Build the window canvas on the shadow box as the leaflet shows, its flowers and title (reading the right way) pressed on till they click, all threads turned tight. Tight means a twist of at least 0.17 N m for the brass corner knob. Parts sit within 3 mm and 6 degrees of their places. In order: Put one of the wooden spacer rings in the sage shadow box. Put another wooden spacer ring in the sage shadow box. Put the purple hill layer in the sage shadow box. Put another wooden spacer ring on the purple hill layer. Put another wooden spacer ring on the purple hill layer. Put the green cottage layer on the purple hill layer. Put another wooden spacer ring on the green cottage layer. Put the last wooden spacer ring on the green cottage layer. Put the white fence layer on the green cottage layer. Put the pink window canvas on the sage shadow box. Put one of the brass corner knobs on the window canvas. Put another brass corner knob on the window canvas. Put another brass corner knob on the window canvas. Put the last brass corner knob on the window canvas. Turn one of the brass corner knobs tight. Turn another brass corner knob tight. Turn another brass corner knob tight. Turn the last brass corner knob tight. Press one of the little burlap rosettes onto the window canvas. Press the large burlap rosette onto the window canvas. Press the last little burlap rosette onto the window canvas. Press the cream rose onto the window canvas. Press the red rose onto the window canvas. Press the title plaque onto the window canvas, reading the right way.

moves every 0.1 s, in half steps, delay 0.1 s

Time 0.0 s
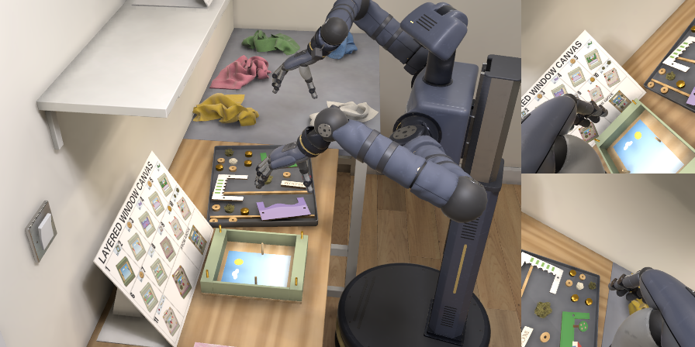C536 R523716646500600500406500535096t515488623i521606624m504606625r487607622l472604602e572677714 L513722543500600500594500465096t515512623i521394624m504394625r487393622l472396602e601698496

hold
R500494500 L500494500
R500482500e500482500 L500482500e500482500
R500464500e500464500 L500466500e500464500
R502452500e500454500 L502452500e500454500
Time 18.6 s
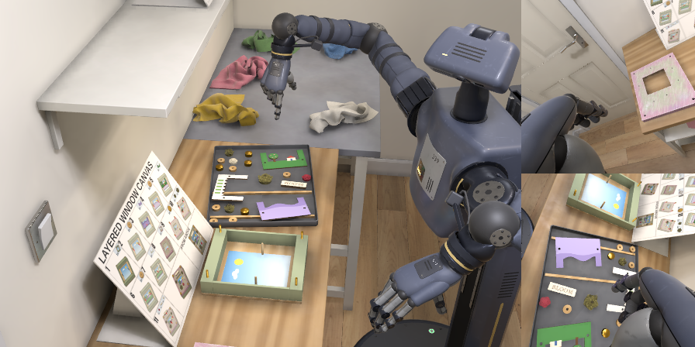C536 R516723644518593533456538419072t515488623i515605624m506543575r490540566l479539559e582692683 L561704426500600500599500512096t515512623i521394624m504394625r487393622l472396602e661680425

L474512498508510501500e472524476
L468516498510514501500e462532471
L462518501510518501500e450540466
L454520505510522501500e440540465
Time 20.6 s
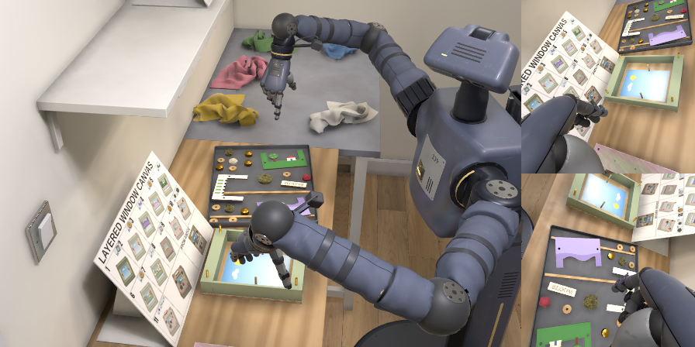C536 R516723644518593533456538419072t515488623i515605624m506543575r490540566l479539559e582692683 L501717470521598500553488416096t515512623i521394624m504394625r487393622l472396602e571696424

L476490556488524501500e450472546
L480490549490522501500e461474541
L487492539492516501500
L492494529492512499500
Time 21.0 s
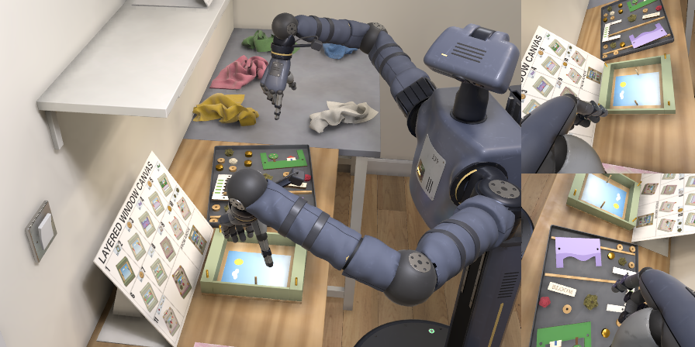C536 R516723644518593533456538419072t515488623i515605624m506543575r490540566l479539559e582692683 L496715482520597487537481409096t515512623i521394624m504394625r487393622l472396602e560690435

L495496520494508500500
L497498510498504500500
hold
hold
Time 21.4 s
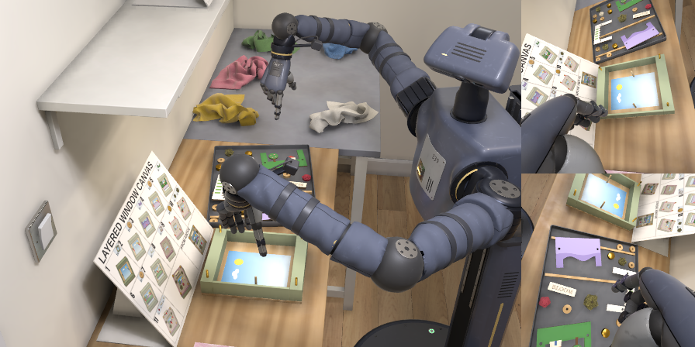C536 R516723644518593533456538419072t515488623i515605624m506543575r490540566l479539559e582691683 L495714486519596482531477408096t515512623i521394624m504394625r487393622l472396602e556688439

hold
hold
hold
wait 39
Re494510500
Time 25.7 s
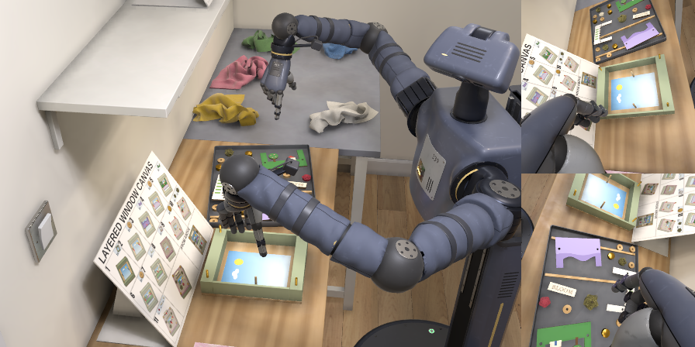C536 R516723644518593533456538419072t515488623i515605624m506543575r490540566l479539559e582691683 L495714486519597482531477408096t515512623i521394624m504394625r487393622l472396602e556688439

hold
Re496516502
hold
hold
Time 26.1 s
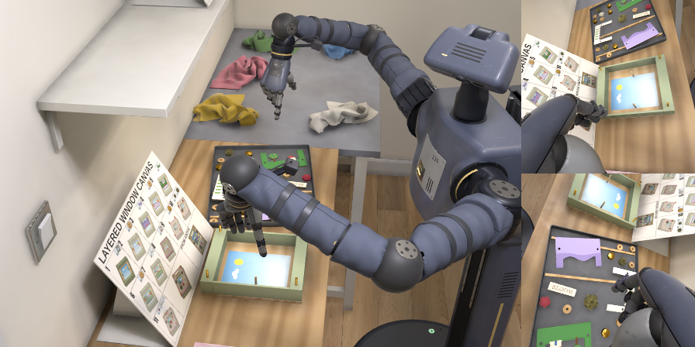C536 R516723644518593533456538419072t515488623i515605624m506543575r490540566l479539559e581694683 L495714486519597482531477408096t515512623i521394624m504394625r487393622l472396602e556688439

Re496510502
hold
Re496512502
hold
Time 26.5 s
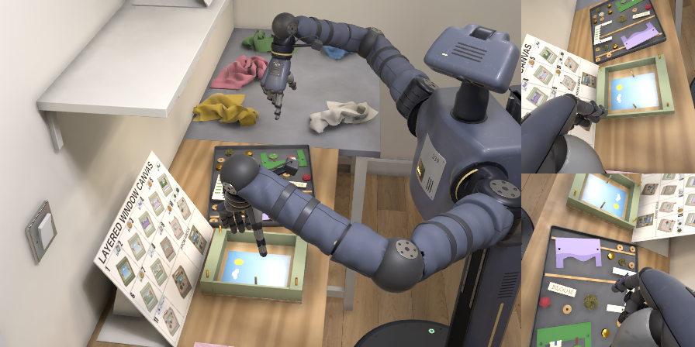C536 R516723644518593533456538419072t515488623i515605624m506543575r490540566l479539559e581695683 L495714486519597482531477408096t515512623i521394624m504394625r487393622l472396602e556688439

Re496512500 Le500498500
hold
hold
R500498500
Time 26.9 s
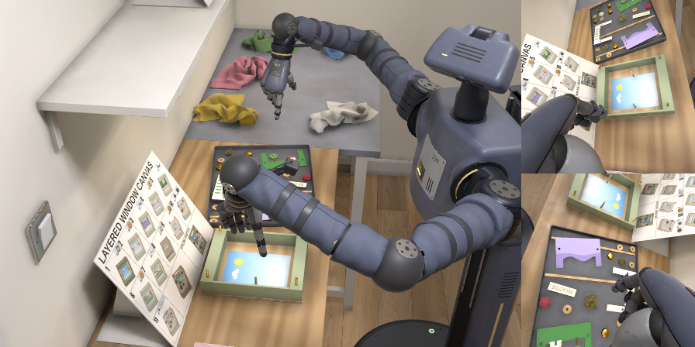C536 R516723644518593533456538419072t515488623i515605624m506543575r490540566l479539559e580698683 L495714486519597482531477408096t515512623i521394624m504394625r487393622l472396602e556688439

hold
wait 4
R500504500498502502500t500505502i500489502
R500512500496504504500t500512501i500483498
R502544504492506503500i500484496
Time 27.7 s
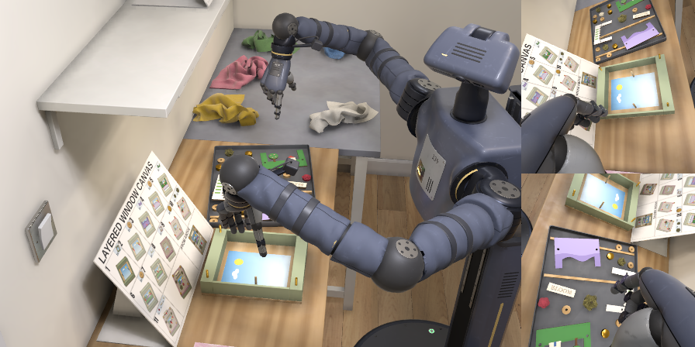C536 R516723644517593532455536419065t515491624i515599625m506543575r490540566l479539559e580698683 L495714486519597482531477408096t515512623i521394624m504394625r487393622l472396602e556688439

R504578504489510507500t500511499i500488488
R504600506485514509500t500510494i501488485
R504610506483514511500t500512487i501489488
R504614504483514511500t500511484i501491494
